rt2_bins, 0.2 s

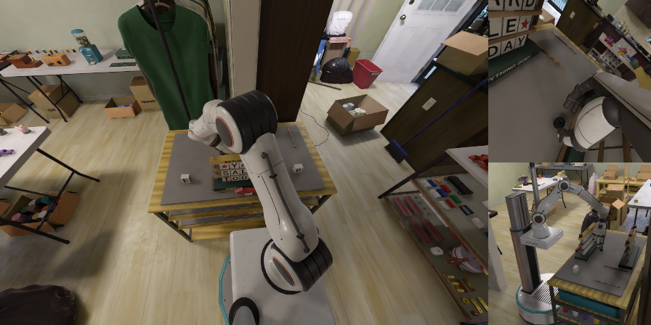R 584 149 77, -1 0 -100, 11 -99 0, 48, tips 21 32 177, 34 101 178, 9 101 178, -14 57 94, -30 55 85. Base. Head -6 53. Camera 15 150 798, 60 -7 -80, -11 -99 0

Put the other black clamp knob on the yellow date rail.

0 127 128 109 128 128 128 166 128 128 128 128 128 128 128 128 128 128 128 128 128 128 128 128 128 128 128 128
